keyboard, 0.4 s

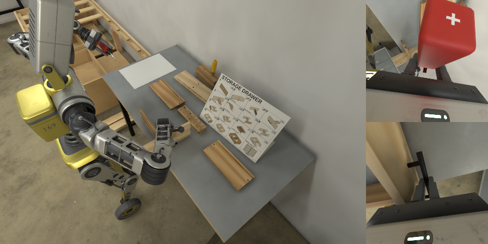R -88 945 531, 0 100 -1, 55 0 -83, 11. L -441 709 1050, 80 51 -32, 60 -68 42, 42. Base. Camera 1001, 0 80 60, 100 0 0

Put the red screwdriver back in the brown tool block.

R> a4 q1 x11 L> d4 x40 B 3 0 -0.7
